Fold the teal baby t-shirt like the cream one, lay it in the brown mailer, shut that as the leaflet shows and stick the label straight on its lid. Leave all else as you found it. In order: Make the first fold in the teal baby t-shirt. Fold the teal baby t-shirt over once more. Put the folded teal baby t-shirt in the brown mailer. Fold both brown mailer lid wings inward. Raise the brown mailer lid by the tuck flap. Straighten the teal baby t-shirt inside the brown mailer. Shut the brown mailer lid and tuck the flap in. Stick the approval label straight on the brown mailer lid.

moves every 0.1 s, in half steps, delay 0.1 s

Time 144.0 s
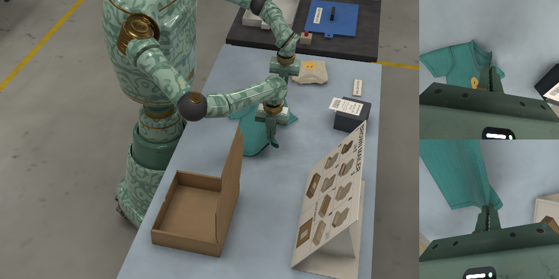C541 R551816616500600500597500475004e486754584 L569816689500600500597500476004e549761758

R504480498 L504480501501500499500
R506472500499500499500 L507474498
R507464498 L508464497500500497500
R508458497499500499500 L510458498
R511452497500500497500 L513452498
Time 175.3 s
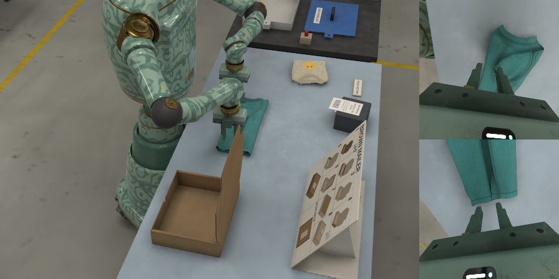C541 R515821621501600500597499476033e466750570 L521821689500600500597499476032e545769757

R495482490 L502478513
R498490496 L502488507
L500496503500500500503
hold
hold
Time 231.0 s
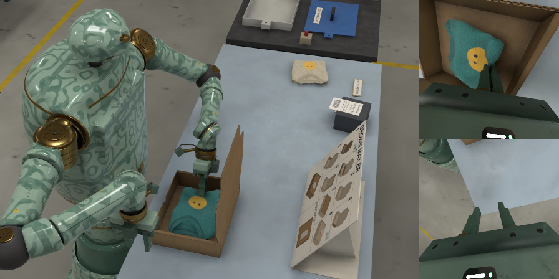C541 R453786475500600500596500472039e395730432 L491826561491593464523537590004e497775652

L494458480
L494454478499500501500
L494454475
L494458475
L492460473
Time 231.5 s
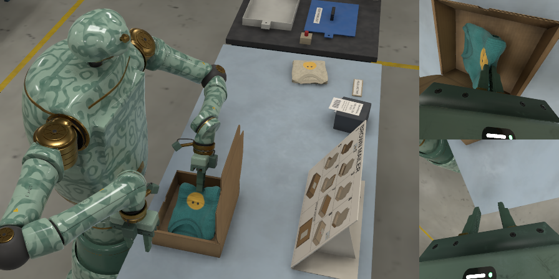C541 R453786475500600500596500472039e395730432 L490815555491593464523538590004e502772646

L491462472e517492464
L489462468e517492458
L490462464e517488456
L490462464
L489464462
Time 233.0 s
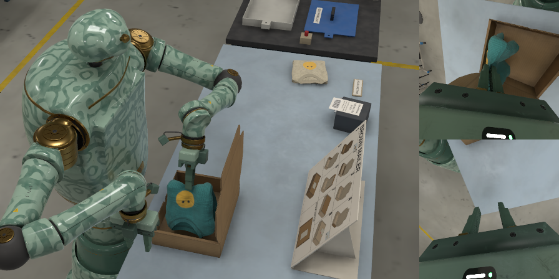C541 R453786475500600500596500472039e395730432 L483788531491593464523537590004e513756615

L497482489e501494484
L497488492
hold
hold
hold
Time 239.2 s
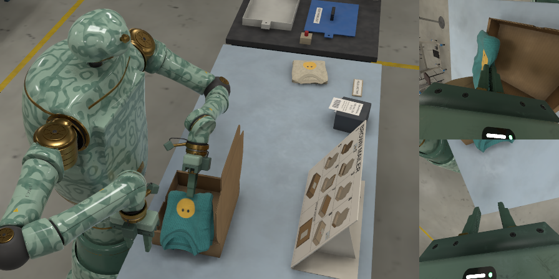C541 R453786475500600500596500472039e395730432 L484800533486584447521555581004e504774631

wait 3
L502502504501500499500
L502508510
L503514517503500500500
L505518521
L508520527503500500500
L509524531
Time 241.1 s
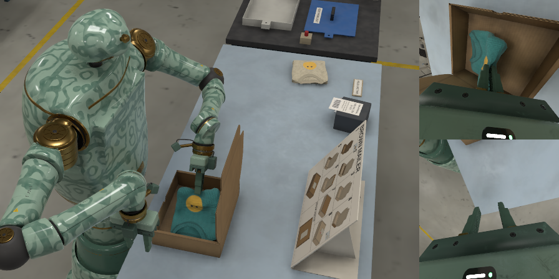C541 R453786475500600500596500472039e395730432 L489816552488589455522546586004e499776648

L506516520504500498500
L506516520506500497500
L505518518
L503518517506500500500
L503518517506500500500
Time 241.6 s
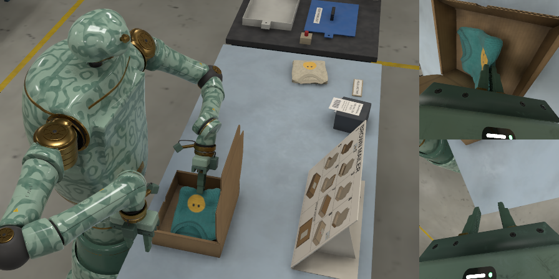C541 R453786475500600500596500472039e395730432 L490821557489591459523542588004e498776651

L503520517504500498500
L503522517504500498500
L505524515504500498500
L503522514504500498500
L503520514504500498500
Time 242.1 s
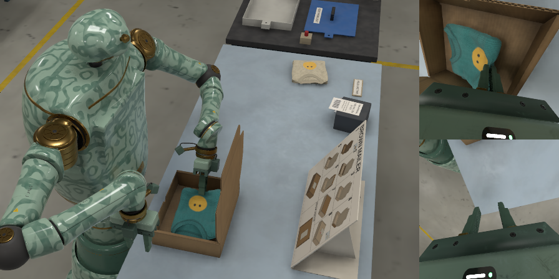C541 R453786475500600500596500472039e395730432 L492827561490592463523539589004e496776653

L502514510
L500508506
L500504503
hold
hold
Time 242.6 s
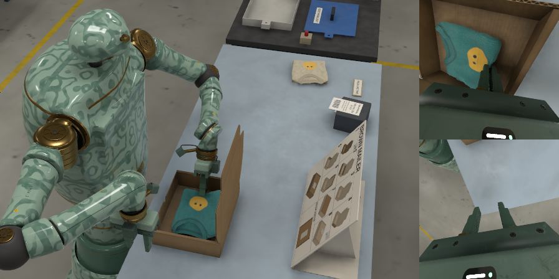C541 R453786475500600500596500472039e395730432 L492829562491593464523538590004e495777654

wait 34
L499494499
L498488496497500500500
L497480492493500502500
L495474490489500503500
L495468487485500505500
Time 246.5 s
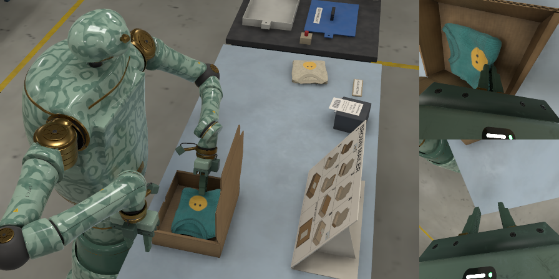C541 R453786475500600500596500472039e395730432 L491826561489591460523542588004e495776655

L495464485482500505500
L495464482482500505500
L495466482480500503500
L494470483480500506500
L494472486480500506500
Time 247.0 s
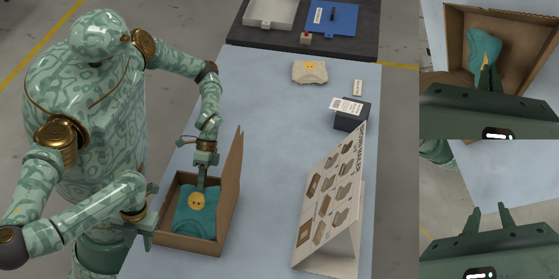C541 R453786475500600500596500472039e395730432 L490817556486582445520557580004e494775658

L495476487480500503500
L495480487479500505500
L495482487478500506500
L497482486475500506500
L494482486473500505500
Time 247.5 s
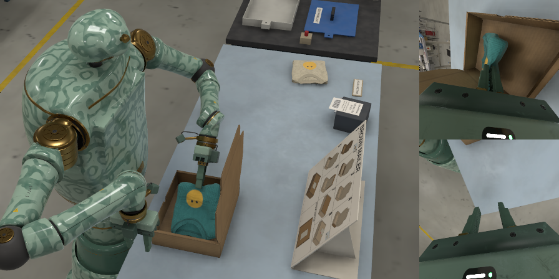C541 R453786475500600500596500472039e395730432 L489811553481569430517572567004e490776662

L495482487473500505500
L497484489475500506500
L497484489476500508500
L495486490478500506500
L496488493482498505500
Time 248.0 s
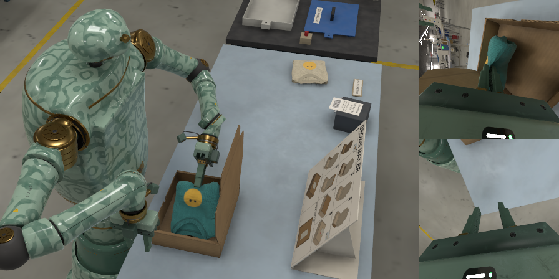C541 R453786475500600500596500472039e395730432 L488807549478550417513586549004e485778666

L497492494487498502500
L497494497493500502500
L499496499496500502500
hold
hold
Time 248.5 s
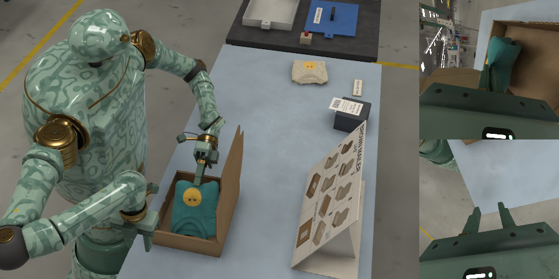C541 R453786475500600500596500472039e395730432 L488806549478544413511590543004e484779667

L500500500
hold
L500502503
L500504508497502500500
L503510517
L506514522496500502500
L506518525496500502500
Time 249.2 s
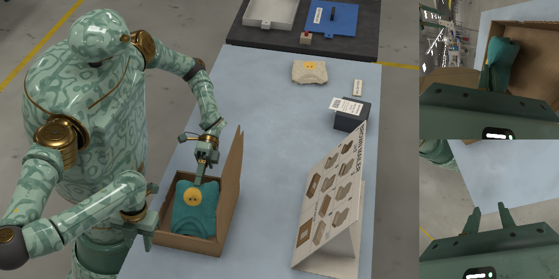C541 R453786475500600500596500472039e395730432 L488808552477543413511590541004e482778669

L505518527496500502500
L505518524497500500500
L505518521
L505516518
L505516518
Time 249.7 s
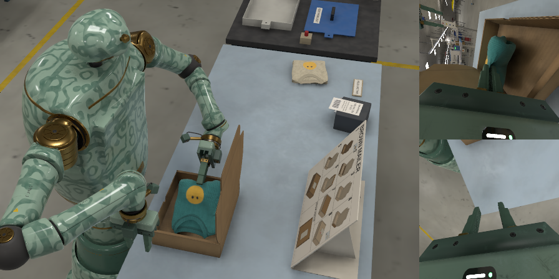C541 R453786475500600500596500472039e395730432 L490813558477541412510591539004e478778673

L503516517
L503514517
L503514514
L502512513
L500508508
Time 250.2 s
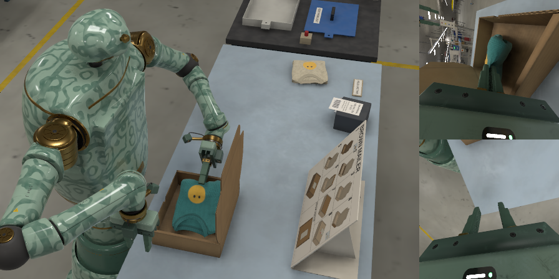C541 R453786475500600500596500472039e395730432 L491817562477541412510591539004e476778675

L502506507
hold
hold
hold
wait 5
L498494496
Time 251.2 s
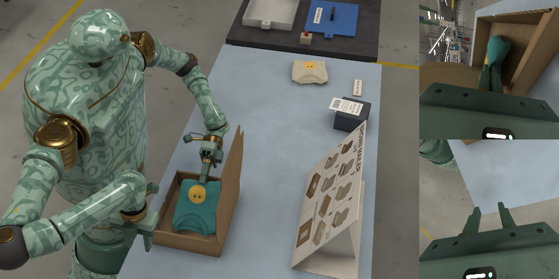C541 R453786475500600500596500472039e395730432 L491818562477541412510591540004e476778675

L497488492501500499500
L495480485504500498500
L494474478507500498500
L492466471510500498500
L489460465511500497500
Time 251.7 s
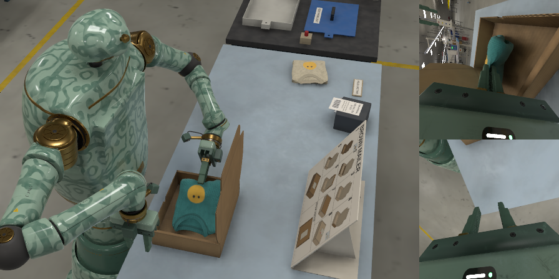C541 R453786475500600500596500472039e395730432 L490812558478546414511589544004e481776673

L489458462513500495500
L489456462514500497500
L490456464513500498500
L490456464511500497500
L489456462511500497500
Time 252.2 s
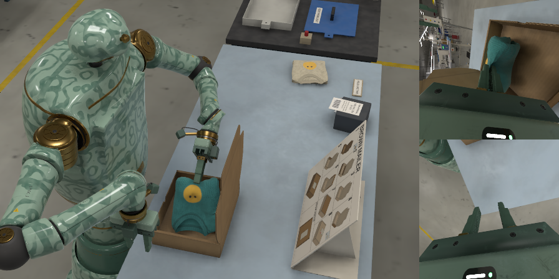C541 R453786475500600500596500472039e395730432 L487801548479556420515583554004e490776663

L490454464514500497500
L488450464516500498500e543490436
L488446464517500497500e547482429
L487444461515500495500
L487446458515500495500
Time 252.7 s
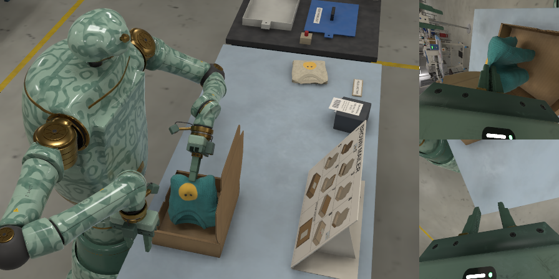C541 R453786475500600500596500472039e395730432 L485788538482568429518574565004e503772645

L487450458516500498500
L487456458514500497500
L487468458511500497500
L486476457507500498500
L486486454506500500500
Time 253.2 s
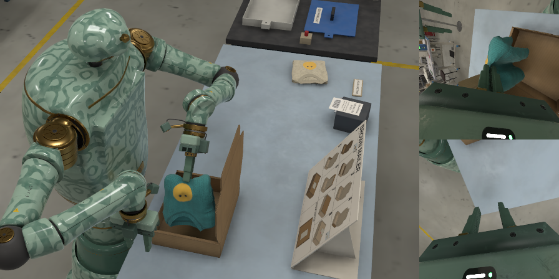C541 R453786475500600500596500472039e395730432 L482778526484576437519565573004e512761625

L486492448504500498500
L484496444
L484498441501500499500
L486498445503500500500e490496438
L486498451
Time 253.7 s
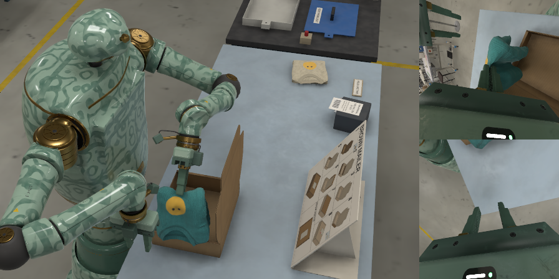C541 R453786475500600500596500472039e395730432 L478778511484578440520562576004e511758608

L487498461
L491498472
L494502483
L497508489
L498516493501500499500
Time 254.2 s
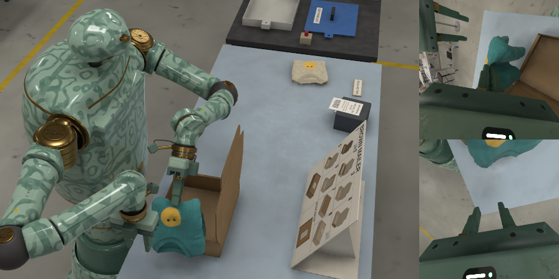C541 R453786475500600500596500472039e395730432 L476778504484578440520562576004e509758601

L498524496
L497528497
L497528497
L499524499
L500522500
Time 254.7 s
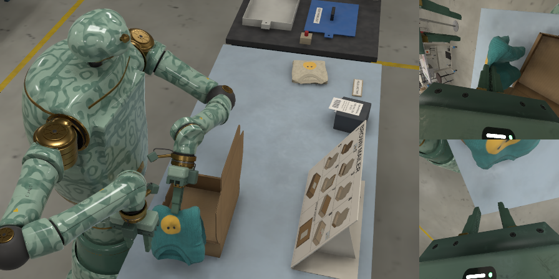C541 R453786475500600500596500472039e395730432 L475785503484579440520562576004e507762601

L502518504
L502514510
L505510518
L506510525
L508510532
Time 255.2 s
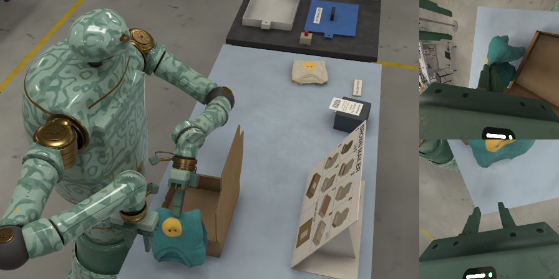C541 R453786475500600500596500472039e395730432 L476789506485579440520562576004e507765605

L510508536
L510508536
L510508536
L508510535
L508512532
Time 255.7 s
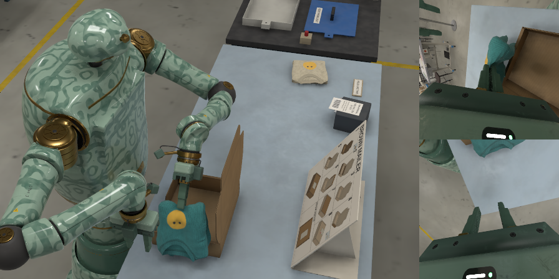C541 R453786475500600500596500472039e395730432 L479792516485579440520562576004e508766615

L507514528
L506516525
L505518524e491518527
L506518522e491518527
L505520521e492514526
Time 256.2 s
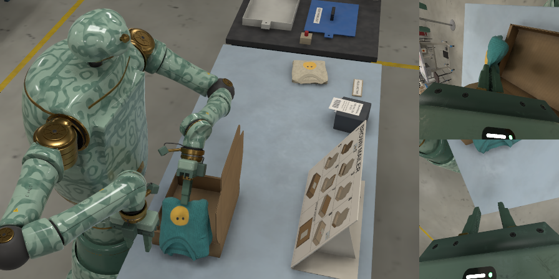C541 R453786475500600500596500472039e395730432 L481796522484579440520562576004e507770623

L505522521e494510527
L505522521
L505522521
L503524520
L505524521
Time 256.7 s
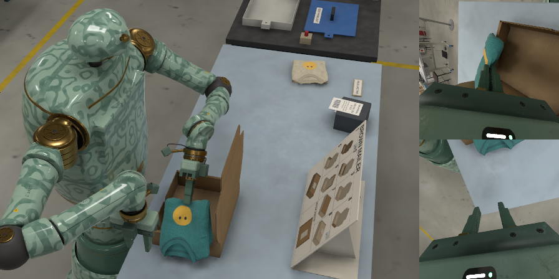C541 R453786475500600500596500472039e395730432 L482802528484579440520562576004e505773630

L503528520
L506530520501500499500
L505534521
L505536521504498498500
L505536518
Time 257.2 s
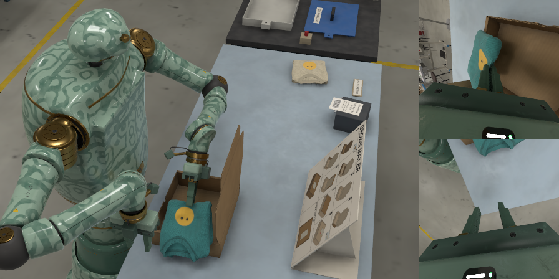C541 R453786475500600500596500472039e395730432 L483811533485579441520561577004e502776636

L505532515504500498500
L503524514
L502516510
hold
hold
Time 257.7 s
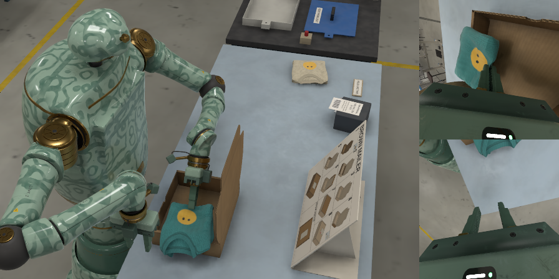C541 R453786475500600500596500472039e395730432 L484817536485581443521559578004e500778639

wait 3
L500500500
L499504501
L500508503503500500500
L500516506
L502520507503500500500
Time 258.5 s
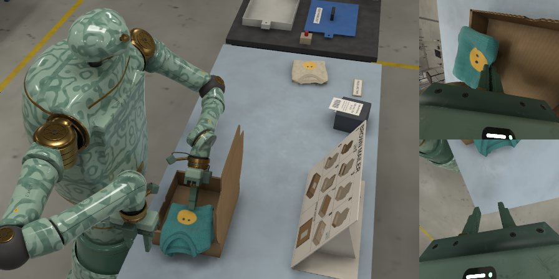C541 R453786475500600500596500472039e395730432 L484818536485581444520558579004e500778639

L500526508503500500500
L502528510504500498500
L503526511504500498500
L503524511504500498500
L503520511504500498500
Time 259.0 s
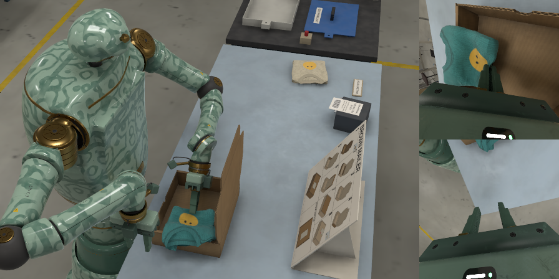C541 R453786475500600500596500472039e395730432 L485825539486583446521556580004e498780640

L503516511
L503510514503500500500
L503506514503500500500
L503504514504500498500
L503504517
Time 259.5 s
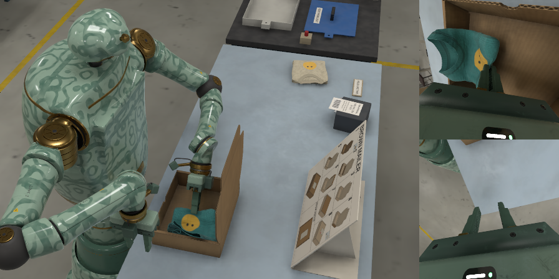C541 R453786475500600500596500472039e395730432 L486828542486585448521553582004e497780642

L505502518503500500500
L505502518503500500500
L505502518
L503502520503500500500
L505502521
